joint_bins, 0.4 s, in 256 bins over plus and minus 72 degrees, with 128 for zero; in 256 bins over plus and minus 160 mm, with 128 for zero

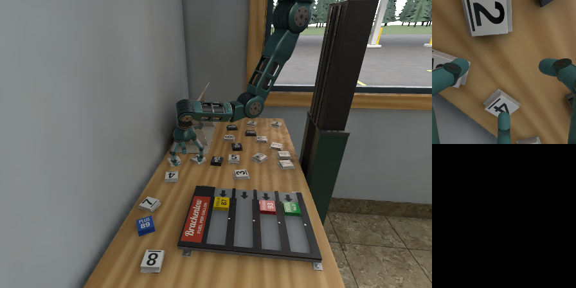R joints -30 20 81 -39 -101 -93, 469 149 62, -1 3 -100, -42 91 3, 97, tips 0 -57 153, 49 28 152, -49 29 152. Torso joints 812. Base. Camera 227 975 573, 12 -88 -47, -99 -13 -1

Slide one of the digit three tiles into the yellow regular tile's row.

143 153 80 130 134 157 169 128 128 128 128 128 128 128 128 128 128 128 128 128
